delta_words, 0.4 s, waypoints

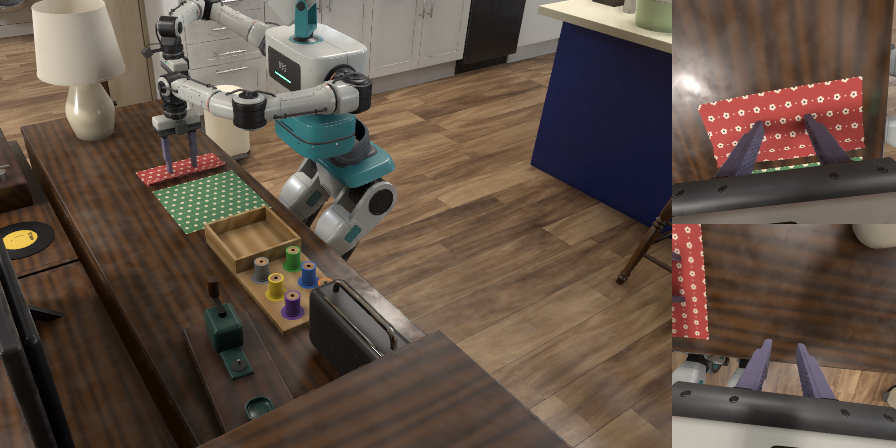R -492 807 1890, 0 100 -1, -52 0 85, 40. L -441 896 1650, 0 100 0, 83 0 55, 66. Base. Camera 1659, 2 55 83, 100 -3 0

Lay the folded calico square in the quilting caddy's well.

R right 0 L down 3 close 20 B500500500
